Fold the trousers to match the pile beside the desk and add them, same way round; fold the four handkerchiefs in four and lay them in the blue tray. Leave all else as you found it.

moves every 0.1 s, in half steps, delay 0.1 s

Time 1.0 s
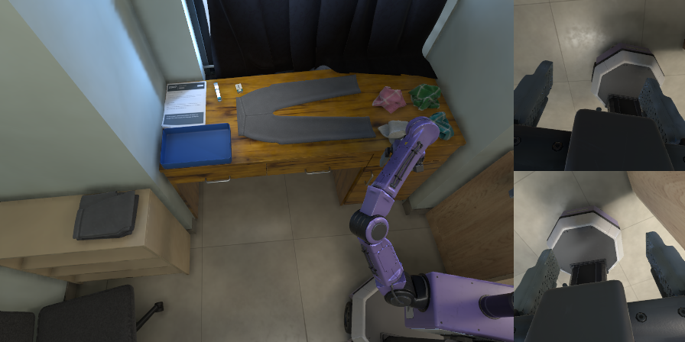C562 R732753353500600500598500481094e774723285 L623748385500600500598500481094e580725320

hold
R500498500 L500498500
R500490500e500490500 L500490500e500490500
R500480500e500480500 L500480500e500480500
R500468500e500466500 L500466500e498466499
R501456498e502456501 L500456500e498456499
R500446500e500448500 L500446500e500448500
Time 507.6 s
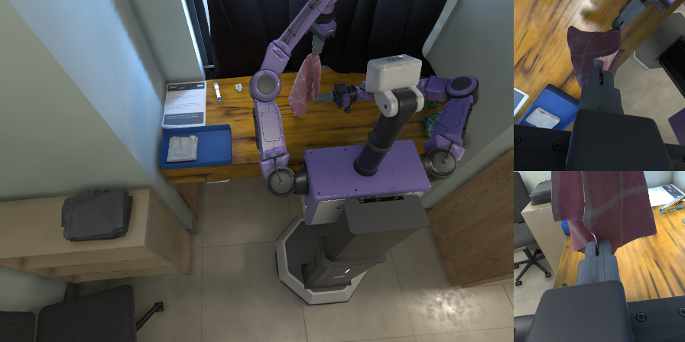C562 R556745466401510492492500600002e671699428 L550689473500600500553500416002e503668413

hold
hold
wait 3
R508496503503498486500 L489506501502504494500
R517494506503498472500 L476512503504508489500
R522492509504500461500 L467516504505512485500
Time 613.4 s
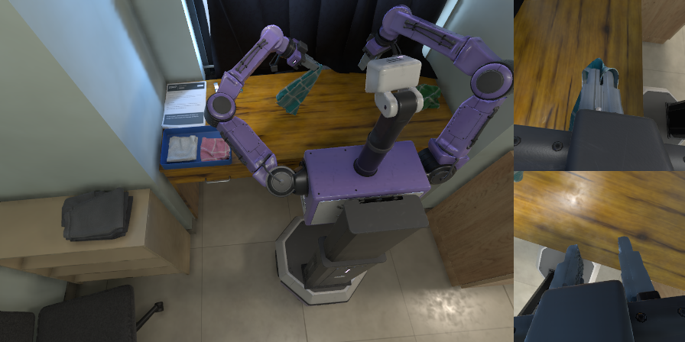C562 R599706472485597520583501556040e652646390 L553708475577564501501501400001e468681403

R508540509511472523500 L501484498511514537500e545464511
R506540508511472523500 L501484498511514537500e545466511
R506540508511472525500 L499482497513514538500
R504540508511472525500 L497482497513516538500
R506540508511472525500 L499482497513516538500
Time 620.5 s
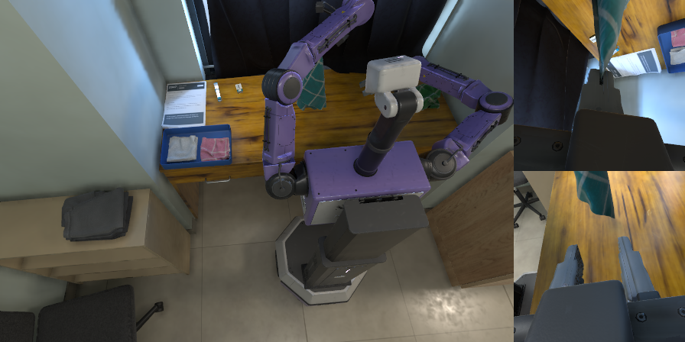C562 R606745478409541490489500599040e691701411 L550687475459587529443501418001e515655400

R496502499499500502500 L493502496499462485500
L493502496497458484500
R496502501499502502500 L493502496497458484500
R496500501 L493502496497456484500
L496504494499456485500
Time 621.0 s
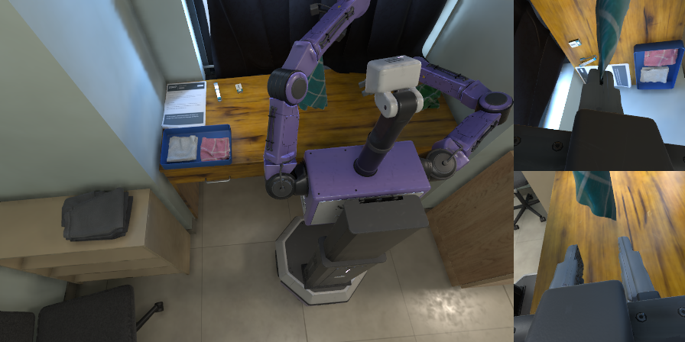C562 R606746478409540491490500599040e691701411 L549687474463592515471504404001e519656400

R496500499 L496502494499456485500
R496500499499502502500 L496502494499456485500
R496500499 L495502496497456484500
R496500501 L495502496497456484500
R496500501501500503500 L495502496497458484500e496508511
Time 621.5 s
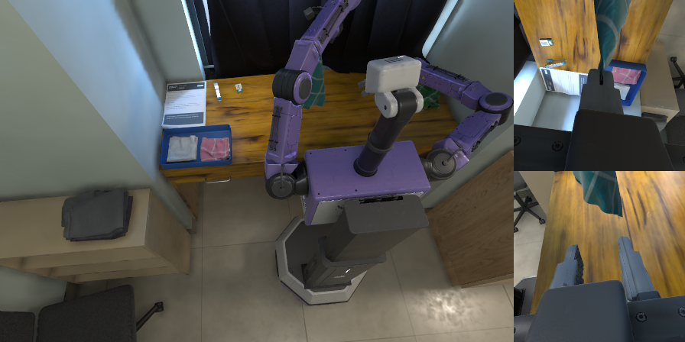C562 R605746478408539491491500600040e691701411 L548688473470595504500505400001e522657401

L495502496499458485500
R496500499499502502500 L495502496499456485500
R496500499 L497502497499456483500
R496502499499502502496 L497502497499456485500
R496500501 L497502497500456487500
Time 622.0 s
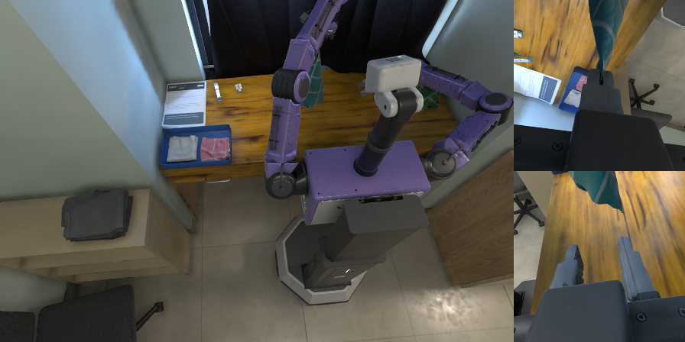C562 R604746478408538492491500600037e691701411 L547688472482598496532502405001e521658403

R494500500 L497502495503456492500
R492500499499502502500 L497502495504454495500
R492500497 L498502493506454496500
R494500498501502504500 L497502495505454497500
R494500498 L497502495505454497500
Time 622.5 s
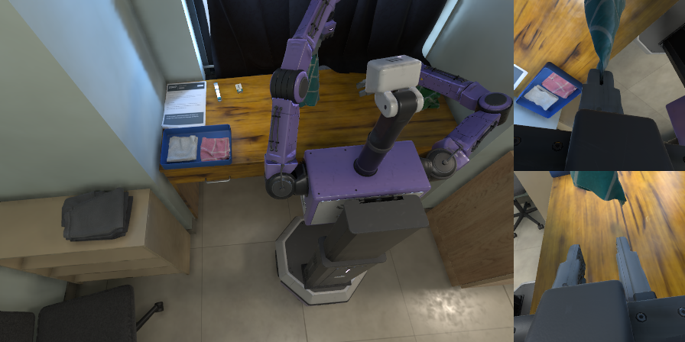C562 R603746478407536493493500600036e691702411 L546689471489599493564502423001e520656401

R494502500 L497502495505456497500
R494502500499502502500 L497502495505456497500
R492500499499502502500 L497502495506456496500
R492500497 L497502495506454496500
R494500500501500503500 L497502495506454496500
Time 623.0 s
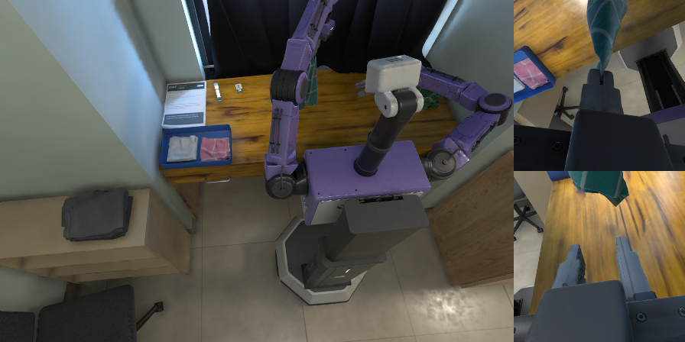C562 R601746478406535494494500600036e691702411 L546690470494600494586502449001e519653397

R494500500501500503500 L497502495505456497500
R496500501499502502500 L499502497503470499500
L498500499503484499500
hold
hold
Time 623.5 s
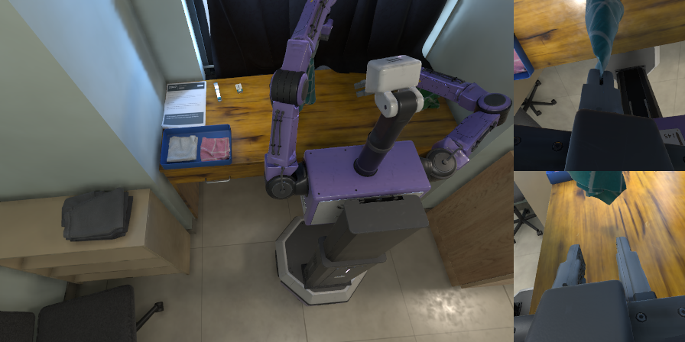C562 R600746478406533495494500600036e691703411 L546690470497600496594502467001e519652395

hold
hold
R498500499499500502500 L499500497502484501500
R496500499 L499502496503470499500
R494500498501500503500 L497502495505458497500
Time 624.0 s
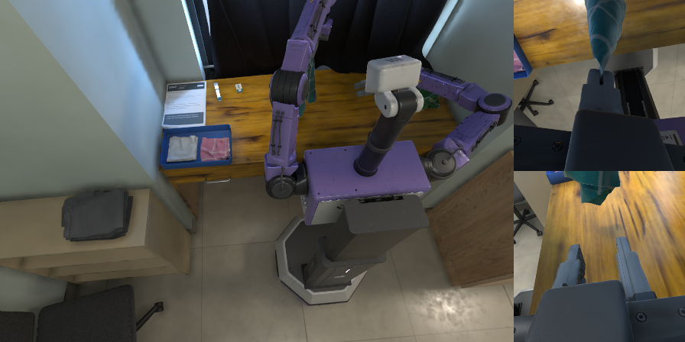C562 R600746478406533495494500600036e691703411 L545690470497600496596502471001e519651395

R492500497501500503500 L497502495505456497500
R492500499501502503500 L497502497506454496500
R492500499499502504500 L497502495503454497500e499492485
R492500499 L499502496499454496500
R492500499499502504500 L502500494493456496500
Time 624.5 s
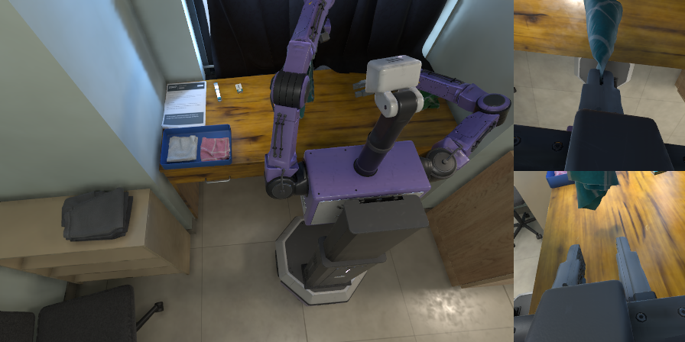C562 R599747478405531495495500600036e691704411 L545691469500600499600500508001e520649391

R490500499501502504500 L504500495487456494500
R490500499 L506500496485456493500
R492502499501502504500 L506500496485456493500
R492500499 L504500495485456493500
R490500499499502504500 L504500495485458493500
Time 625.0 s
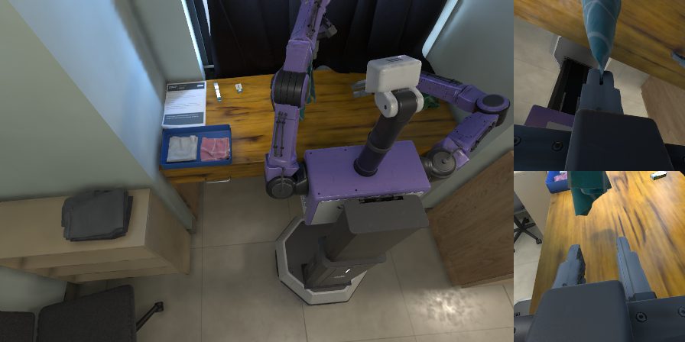C562 R597747478404528497496500600036e691704412 L546691468506599491593498536001e520650393

R490500499501502504500 L504500495485456493500
R490500499501502504500 L504500495485456493500
R492500499501502504500 L506500496485456493500
R490500499499502504500 L506498496486456491500
R490500499499502504500 L506498496486458491500
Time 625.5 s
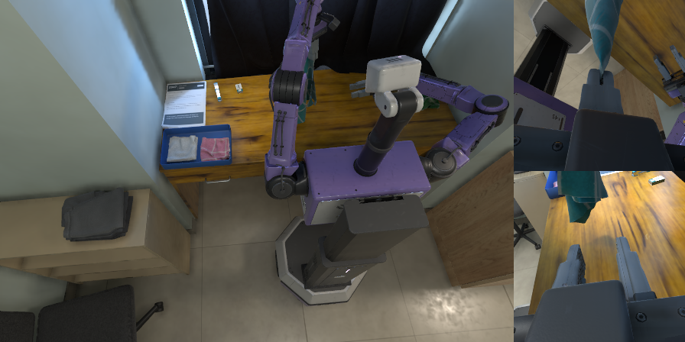C562 R595747477403526498498500600036e691705412 L547691467515598484577499564001e519652395

R488500498 L505498497487460489500
R488500498501502503500 L503498497490462486500
R488500498501502504500 L503498497490462484500
R490500499 L503496497493462483500
R490500499501502504500 L504496495491464482500
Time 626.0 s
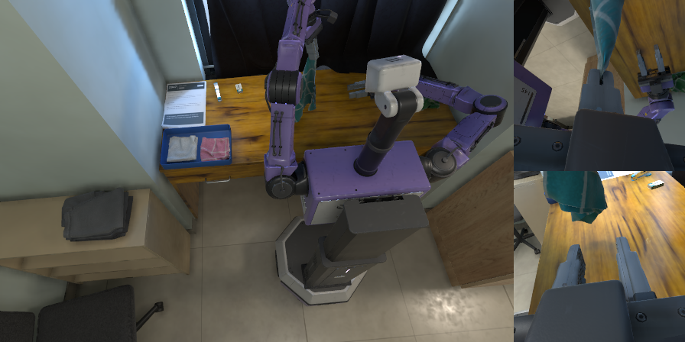C562 R592747477403523499499500600036e691706412 L548690466529594482554499584001e516651395

R490500499 L503496497491464482500
R487502500499502504500 L503498499491464482500
R487500500 L503496499493464483500
R488500498501500504500 L503496499493464483500
R490500499 L503496499492466485500
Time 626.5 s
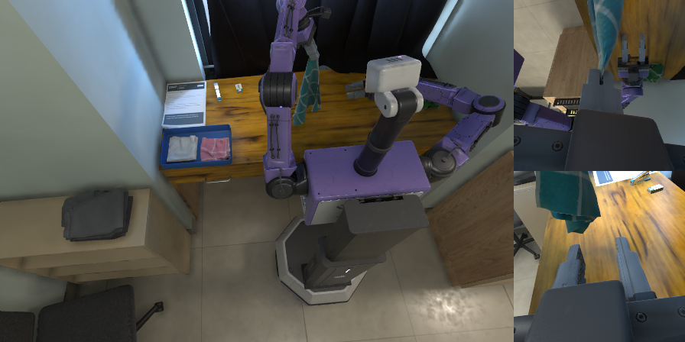C562 R590747477402521500500501600036e690707413 L549690466546588487530499595001e512649391

L503498499495476490500
R496500501 L503498499497486495500
hold
hold
hold
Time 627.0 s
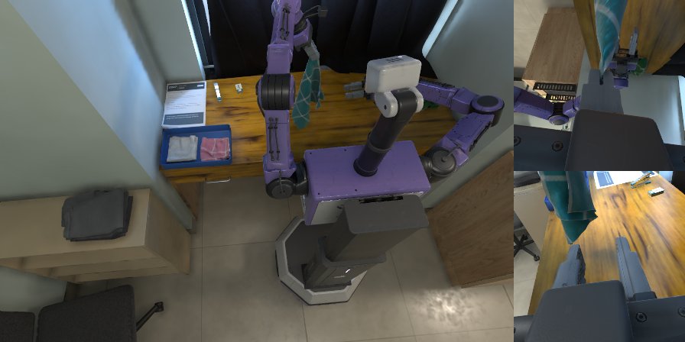C562 R589747477402519500500500600036e690708414 L549689466552585491517500599001e511647387

hold
hold
hold
hold
hold
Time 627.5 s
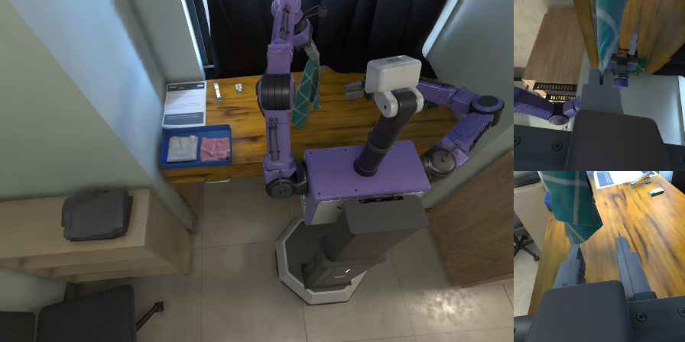C562 R589747477402519500500500600036e690708414 L549689466552585491517500599001e511647387

hold
hold
hold
hold
hold
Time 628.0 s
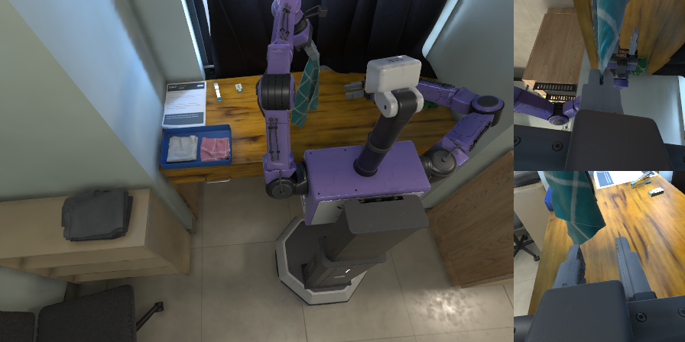C562 R589747477402519500500500600036e690708414 L549689466552585491517500599001e511647387

hold
hold
hold
hold
hold
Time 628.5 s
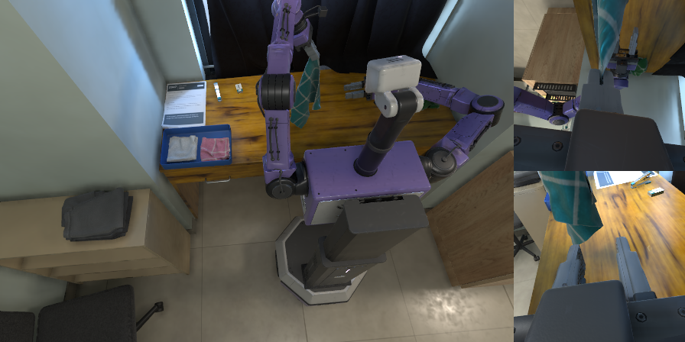C562 R589747477402519500500500600036e690708414 L549689466552585491517500599001e511647387

hold
hold
hold
hold
hold
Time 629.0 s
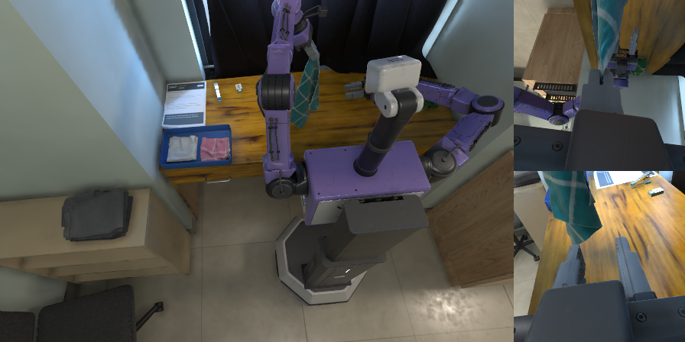C562 R589747477402519500500500600036e690708414 L549689466552585491517500599001e511647387

hold
hold
hold
hold
hold
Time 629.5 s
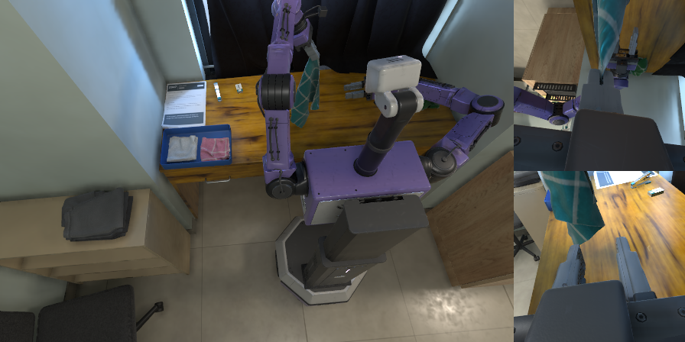C562 R589747477402519500500500600036e690708414 L549689466552585491517500599001e511647387

hold
hold
hold
hold
hold
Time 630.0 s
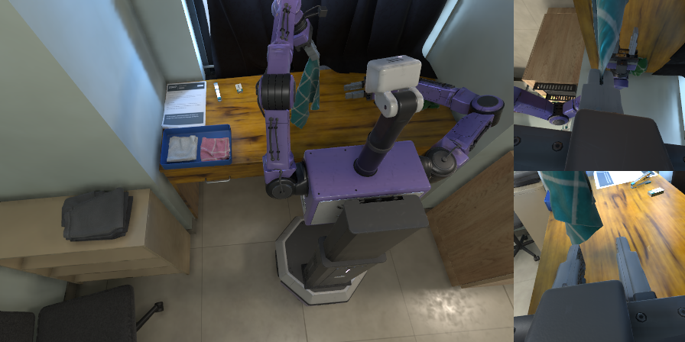C562 R589747477402519500500500600036e690708414 L549689466552585491517500599001e511647387

hold
hold
hold
hold
hold
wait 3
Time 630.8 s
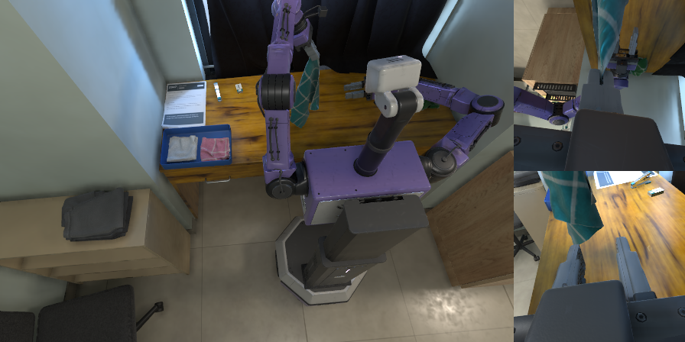C562 R589747477402519500500500600036e690708414 L549689466552585491517500599001e511647387

hold
hold
hold
R472496497501512504488
R441494495502524507500
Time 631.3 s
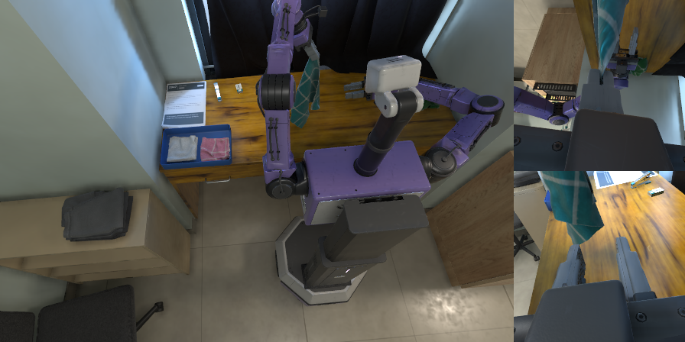C562 R589747477402519500500500600030e690708414 L549689466552585491517500599001e511647387

R418490492501532511500
R412488492501534511500
R412490492501534511500
R416492493501534509500
R429496499501524504500
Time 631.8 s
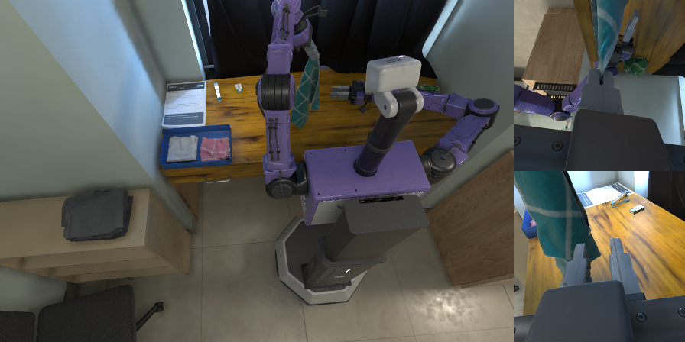C562 R570745475404511525525500597024e688715415 L549689466552585491517500599001e511647387

R446500505
R454502510
R458504513
R458504513
R462502513
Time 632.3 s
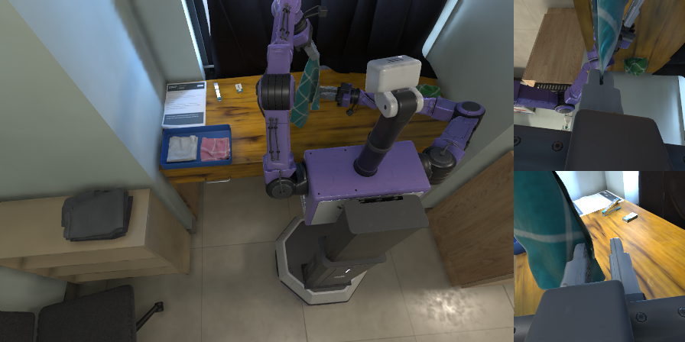C562 R560745477405511530530500595024e684721419 L549689466552585491517500599001e511647387

R472502508
hold
hold
hold
hold
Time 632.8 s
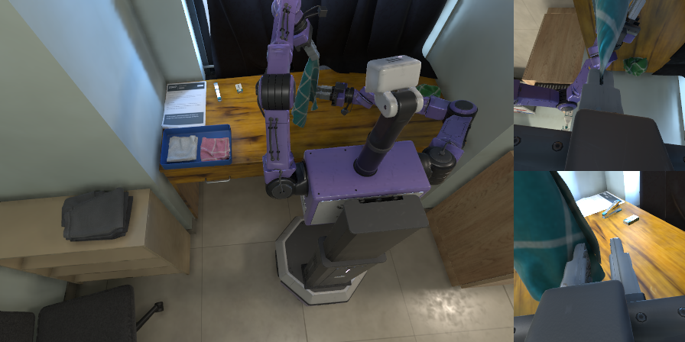C562 R556746478405511530530500595024e680723422 L549689466552585491517500599001e511647387

hold
hold
hold
hold
hold
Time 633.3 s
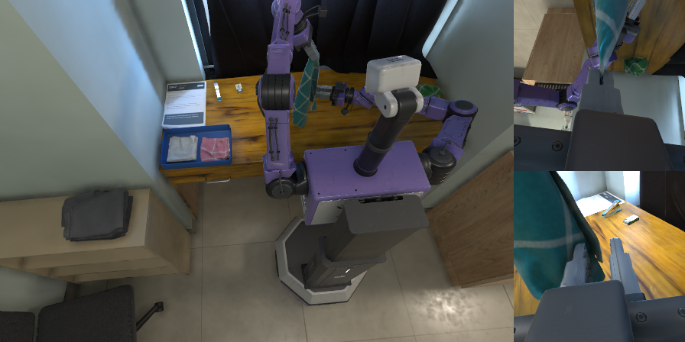C562 R556746478405511530530500595024e680723422 L549689466552585491517500599001e511647387

hold
hold
hold
hold
hold
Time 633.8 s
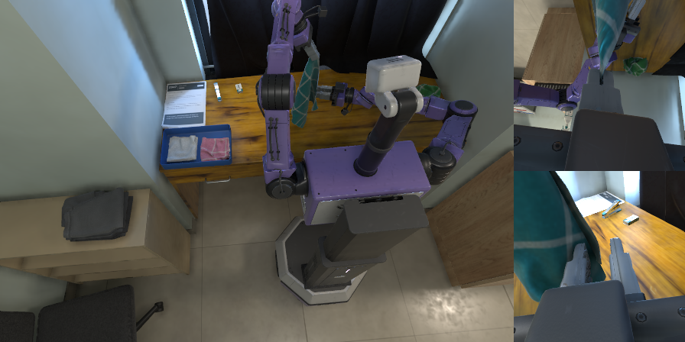C562 R556746478405511530530500595024e680723422 L549689466552585491517500599001e511647387

R500500506499494502500
R501500511502490501500
R503500516502484501500
R502500513500482500500
R498500512500484500500
R493500508500486500500
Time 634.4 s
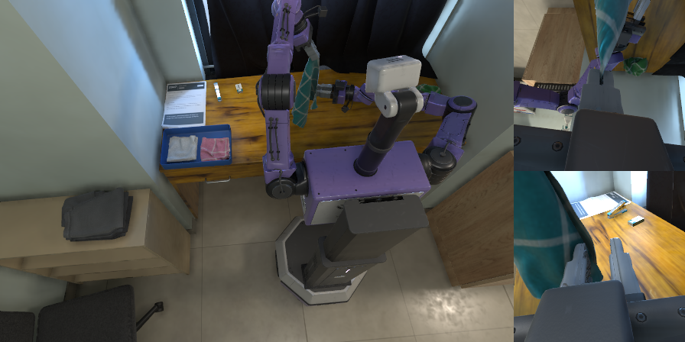C562 R556746480403510523523500597024e678718424 L549689466552585491517500599001e511647387

R489500507500488500500
R489500507500488500500
R489500509500488500500
R489500509501490498500
R492500506501492498500
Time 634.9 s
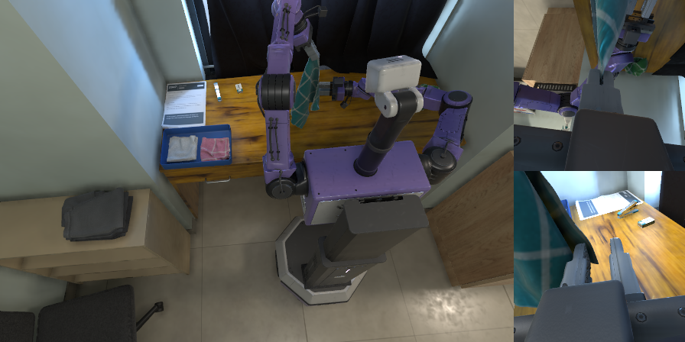C562 R554746482401510513513500599024e673715428 L549689466552585491517500599001e511647387

hold
hold
hold
hold
hold
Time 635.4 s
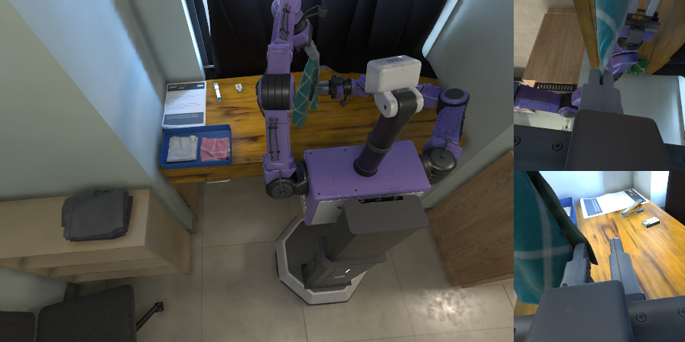C562 R553746483401510510510500600024e671714429 L549689466552585491517500599001e511647387

hold
hold
hold
hold
hold
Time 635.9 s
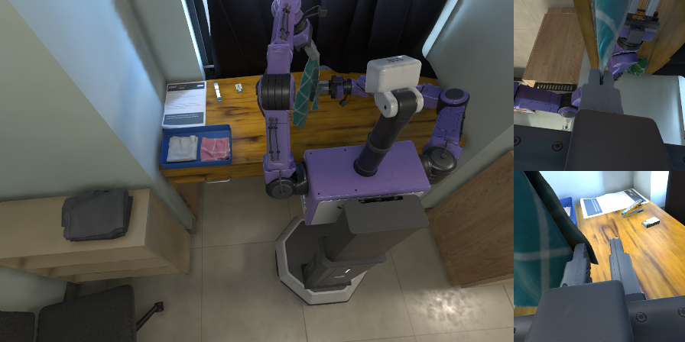C562 R553746483401510510510500600024e671714429 L549689466552585491517500599001e511647387

hold
hold
hold
hold
hold
hold
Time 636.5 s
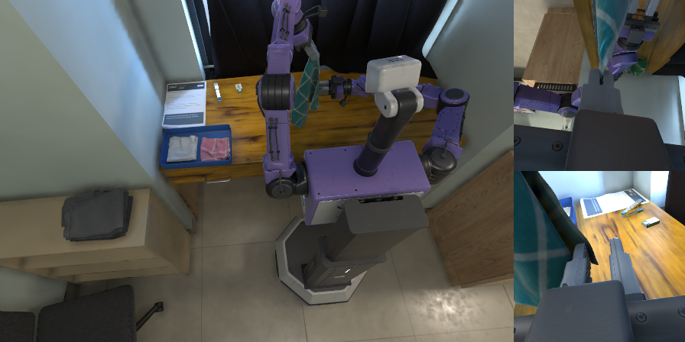C562 R553746483401510510510500600024e671714429 L549689466552585491517500599001e511647387

hold
hold
hold
hold
hold
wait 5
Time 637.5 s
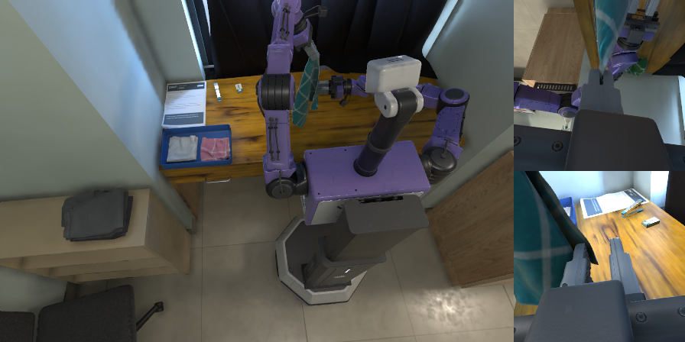C562 R553746483401510510510500600024e671714429 L549689466552585491517500599001e511647387

hold
hold
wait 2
R497498495500494500483
R496500492500488500500
R495500490500484500500
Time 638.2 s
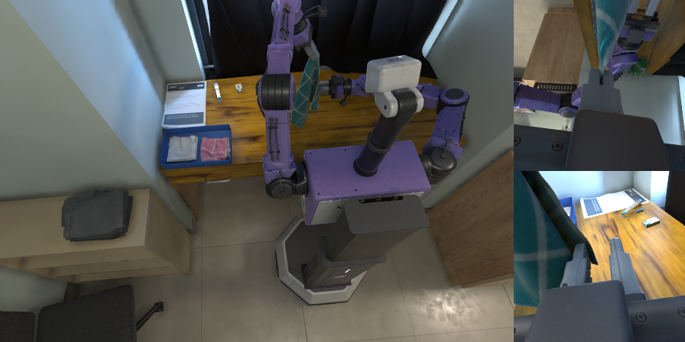C562 R553746483401510508508500600024e670714429 L549689466552585491517500599001e511647387

R496500492500484500500
R495498490500482500500
R497498491500482500500
R495500490500482500500
R495500490500484500500
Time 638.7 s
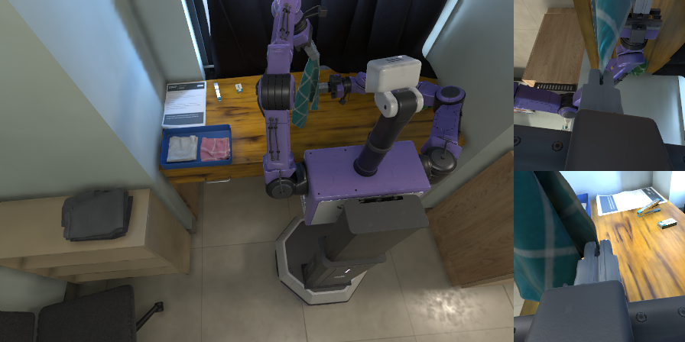C562 R552746481401510495495500600003e666713431 L549689466552585491517500599001e511647387

R496500492500488500500
hold
hold
R502500501500500500495
R500500500
